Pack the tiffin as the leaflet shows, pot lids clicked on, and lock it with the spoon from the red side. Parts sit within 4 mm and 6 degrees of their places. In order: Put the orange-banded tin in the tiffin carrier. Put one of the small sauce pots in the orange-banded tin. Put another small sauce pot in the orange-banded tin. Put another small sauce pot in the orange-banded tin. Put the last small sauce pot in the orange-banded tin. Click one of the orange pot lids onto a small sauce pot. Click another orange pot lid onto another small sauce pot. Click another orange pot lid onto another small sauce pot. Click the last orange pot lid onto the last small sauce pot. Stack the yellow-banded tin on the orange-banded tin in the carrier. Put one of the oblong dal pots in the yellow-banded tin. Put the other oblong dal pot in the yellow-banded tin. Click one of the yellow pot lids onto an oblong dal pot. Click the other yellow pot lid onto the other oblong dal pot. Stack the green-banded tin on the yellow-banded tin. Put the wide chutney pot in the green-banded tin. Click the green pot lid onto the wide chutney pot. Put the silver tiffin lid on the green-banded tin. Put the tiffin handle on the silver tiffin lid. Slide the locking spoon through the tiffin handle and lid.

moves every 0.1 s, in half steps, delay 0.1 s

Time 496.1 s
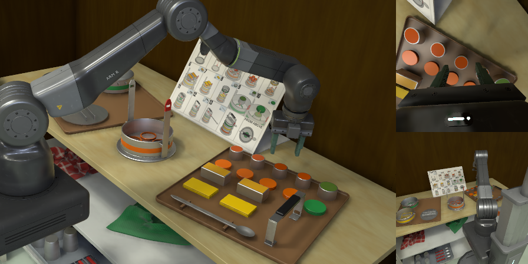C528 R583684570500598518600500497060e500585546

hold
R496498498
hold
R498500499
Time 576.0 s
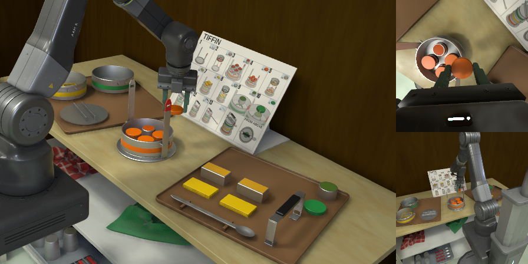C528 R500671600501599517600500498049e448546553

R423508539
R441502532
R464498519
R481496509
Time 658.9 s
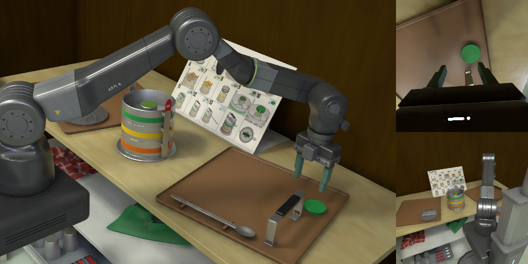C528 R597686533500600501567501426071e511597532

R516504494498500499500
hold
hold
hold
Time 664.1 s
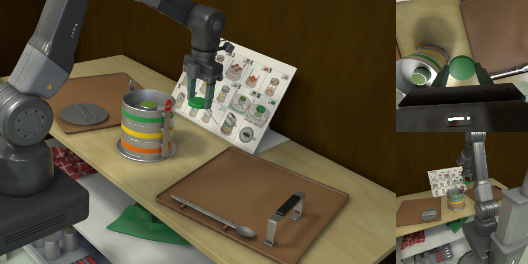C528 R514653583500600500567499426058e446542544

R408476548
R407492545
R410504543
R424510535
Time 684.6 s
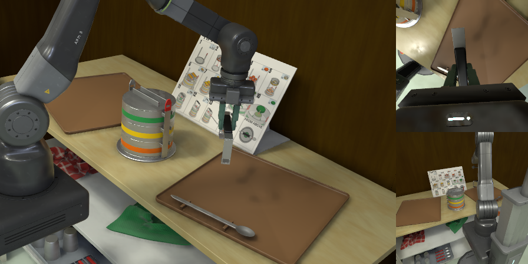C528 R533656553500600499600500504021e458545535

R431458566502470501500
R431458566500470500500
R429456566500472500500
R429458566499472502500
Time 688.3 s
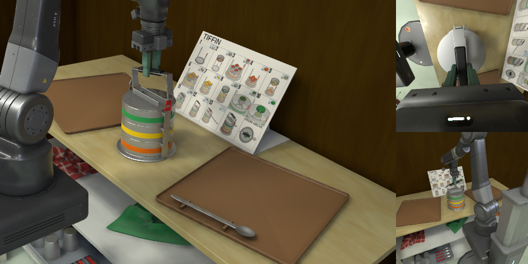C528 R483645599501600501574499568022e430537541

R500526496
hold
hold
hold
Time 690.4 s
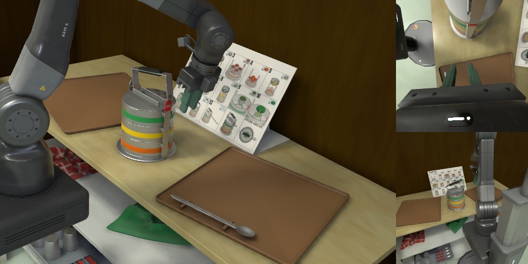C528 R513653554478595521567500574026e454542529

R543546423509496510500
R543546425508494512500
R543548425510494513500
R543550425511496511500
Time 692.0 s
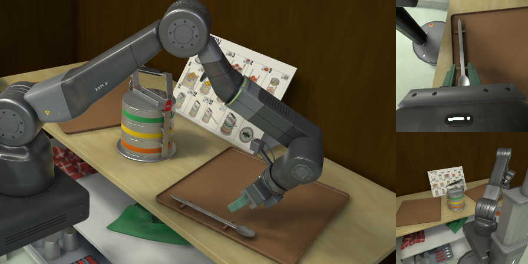C528 R542686503450579536558500581026e502580504

hold
hold
hold
R497498503
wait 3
R497510501
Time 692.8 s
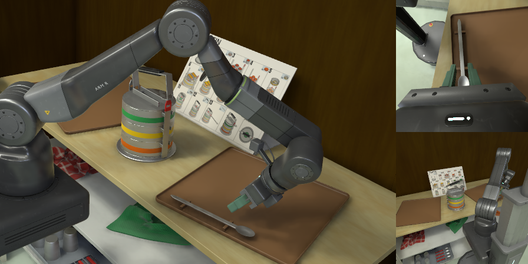C528 R541686504450579536558500581026e502580505

R496524500
R496546500
R497558501
R497554501
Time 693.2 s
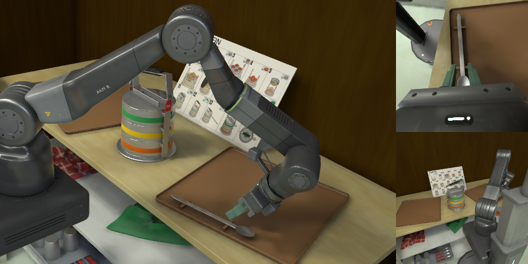C528 R541695504450579536558500581026e506585504

R498536499
R498518499
hold
hold
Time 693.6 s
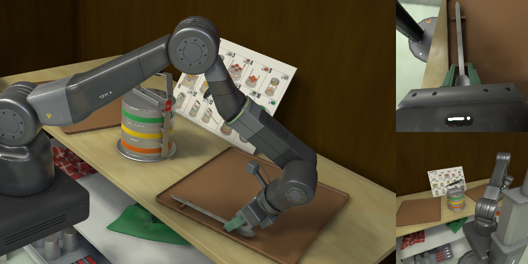C528 R541701504450579536558500581026e508589504

R497498501500500500474
hold
hold
R498498499
hold
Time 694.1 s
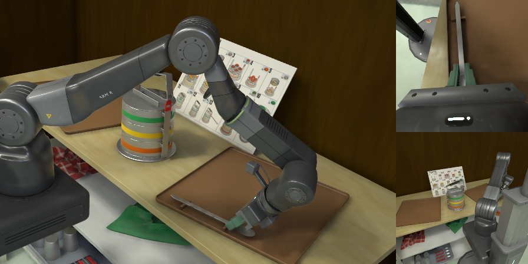C528 R541701504450579536558500581011e508589504

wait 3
R497486501
R497472503
R493454521500502500500
R489440541500506500500
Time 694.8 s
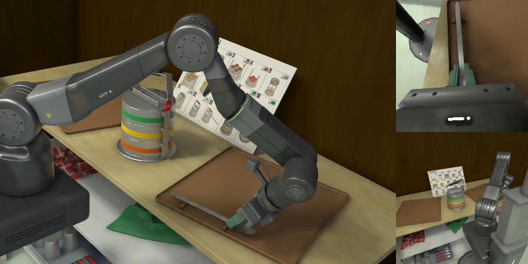C528 R541697504450579536558500581011e506585505

R485434557500508500500
R481432566500510500500
R480432572500510500500
R480434574502512501500
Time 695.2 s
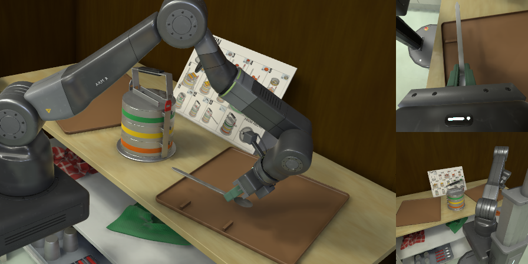C528 R539685516452579539563500578011e499575510

R477436575502512501500
R474438576500510500500
R474444576500510500500
R474450572502510501500
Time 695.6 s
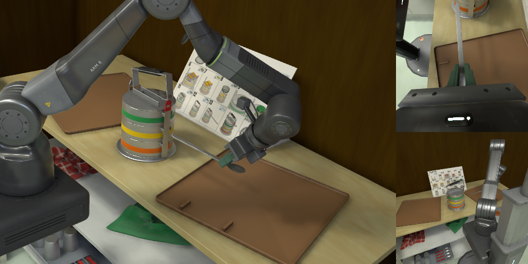C528 R534669534456579543570500572011e487562520

R480460557502508501500
R487468542
R493480527500502500500
R495488513500502500500
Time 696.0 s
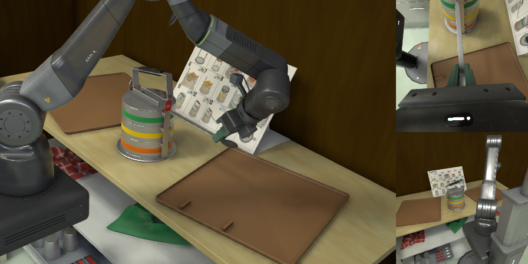C528 R530662546458579545573500568011e481557523

R496494505
hold
hold
hold
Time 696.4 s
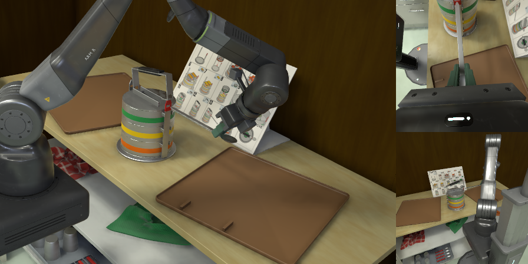C528 R530661547458579545574500568011e481557524

R492500503
R488500508
R485498511
R484498513
R486498513
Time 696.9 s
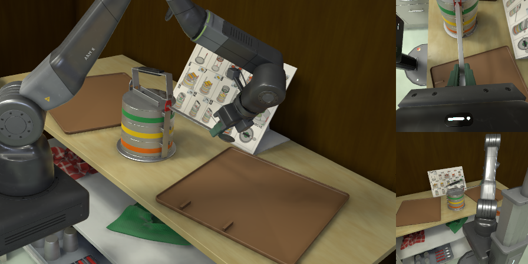C528 R528661549458579545574500568011e479556525

R486498512
R491498507
hold
hold
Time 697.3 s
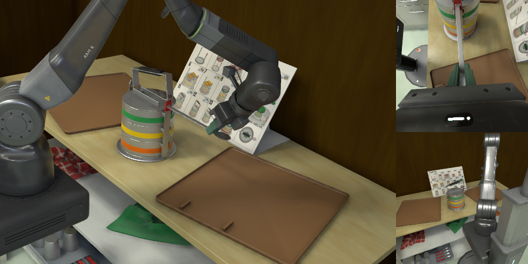C528 R526661551458579545574500568011e478555525

R487498510
R476498520
R463496536
R455498546
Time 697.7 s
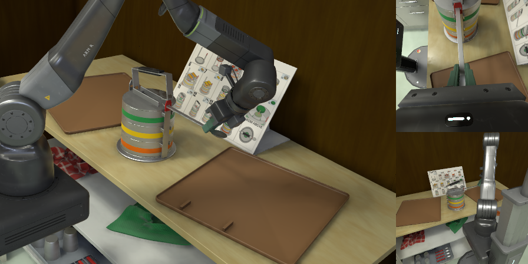C528 R522661556458579545574500568011e476553527

R450498551
R448498552
R448496552
R448498552
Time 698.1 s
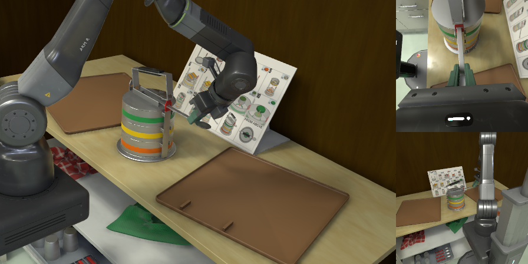C528 R511661567458579545574500568011e469550532

R450498551
R454498548
R463498536
R471498527
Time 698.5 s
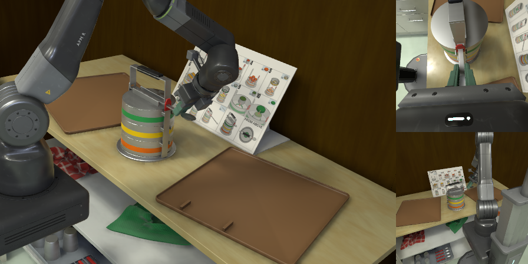C528 R504661576459580545574500568011e463547535

R469502528
R470504529
R475506522
R486504512501500503535
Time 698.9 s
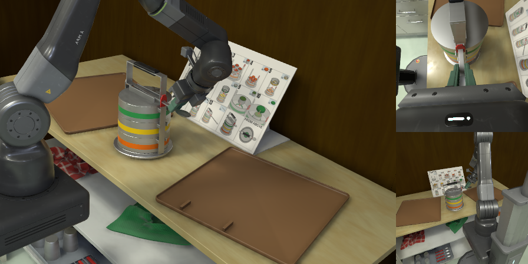C528 R500661580459579545574500568011e461547537

R491504507
hold
hold
hold
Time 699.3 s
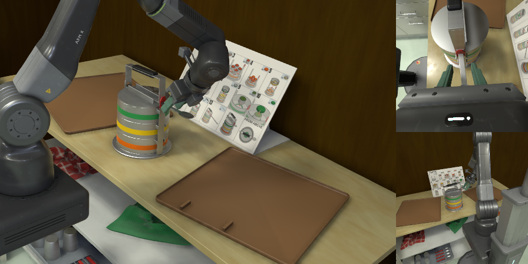C528 R498662582458579545574500568046e461547538

hold
hold
hold
hold
hold
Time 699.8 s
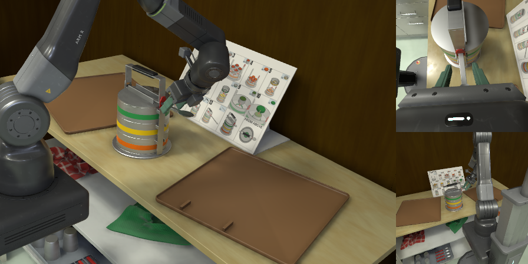C528 R499662581458579545574500567046e461547538

hold
R499498497
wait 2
R496500498
hold
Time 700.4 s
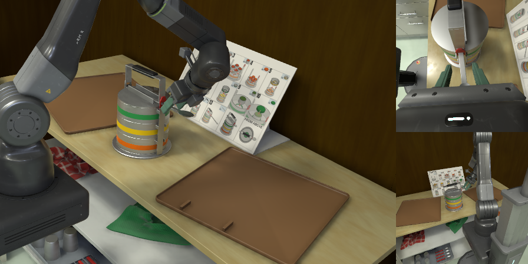C528 R499661581458579545574500567046e461547537

R499498497501500498486
R506498492
R511498485
R511498485
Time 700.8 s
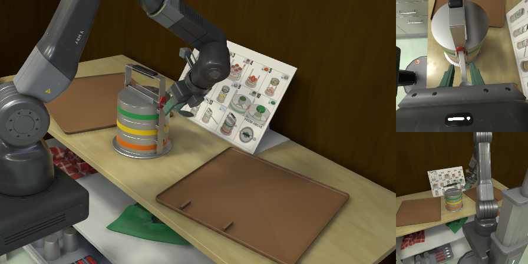C528 R500662580459579546574500568032e461547537

R508498486
hold
R501498498
R500498500500500500468
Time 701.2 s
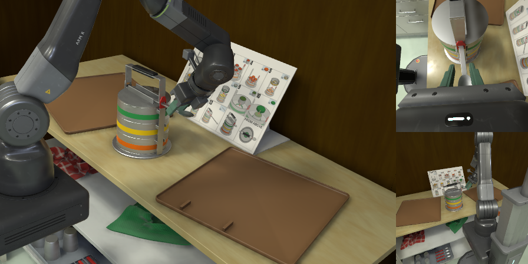C528 R502661578459579546574500568032e463547536

hold
hold
hold
hold
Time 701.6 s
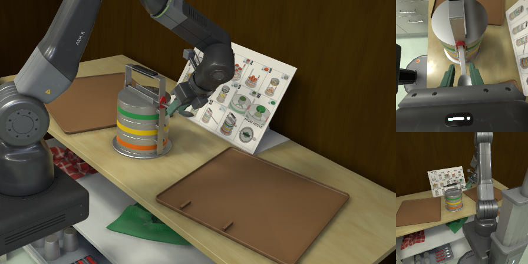C528 R502661578458579546574500568022e463547536

hold
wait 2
R497500501502500501500
R496500500503500503500
R496500500505500504500
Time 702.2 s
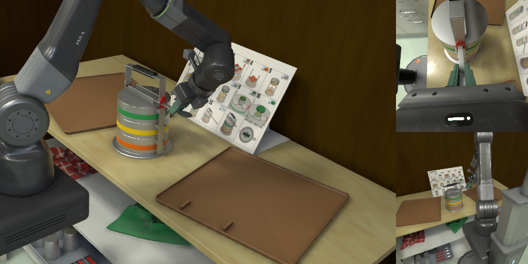C528 R502661578458578546574500568011e464548536

R498498499505500504500
hold
hold
hold
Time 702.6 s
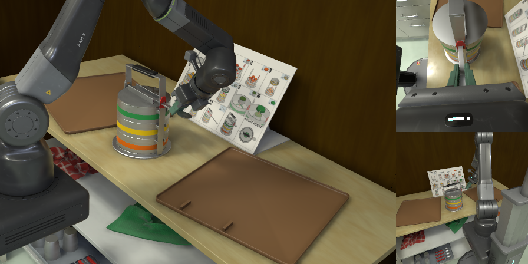C528 R502662578456576548574500568011e465548536

R507498490
R518498477
R534500460
R543500449
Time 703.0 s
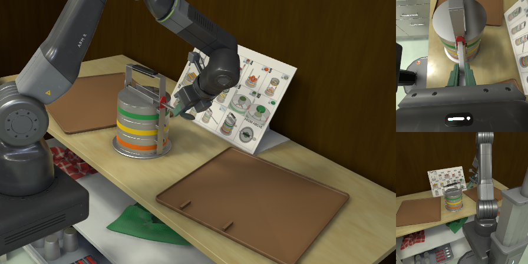C528 R506662573456576548574500568011e467549534

R549498445
R547498446
R542500452
R534498460
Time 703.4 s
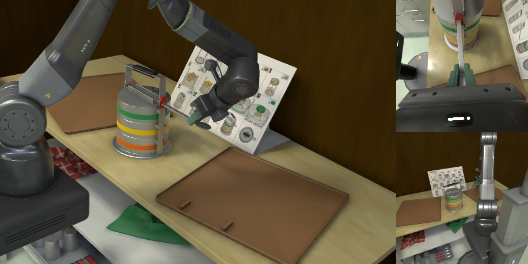C528 R517662561456576548574500568011e474553529

R526498470
R519498475
R517498479
R517498479
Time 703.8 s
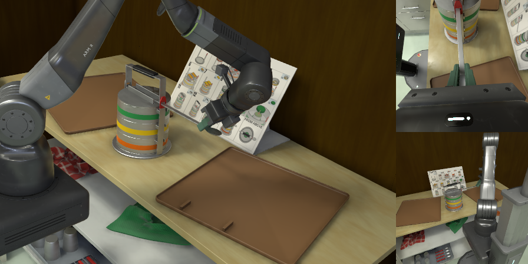C528 R522662555456576548574500568011e478555526

R516498478
R512498481
R507498490
hold
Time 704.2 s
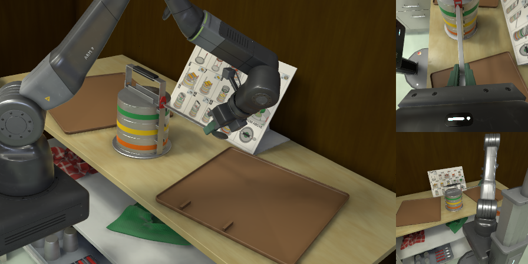C528 R525662552456576548574500568011e480556525

hold
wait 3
R497498503
hold
hold
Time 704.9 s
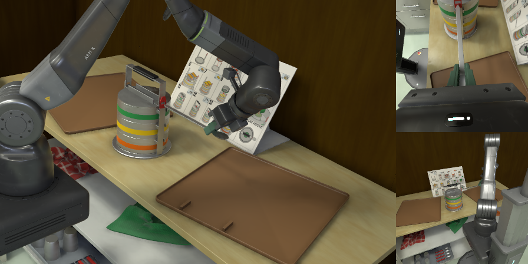C528 R525662552456576548574500568011e480556525

hold
R491496507
R484496513
R480498517
R481498518
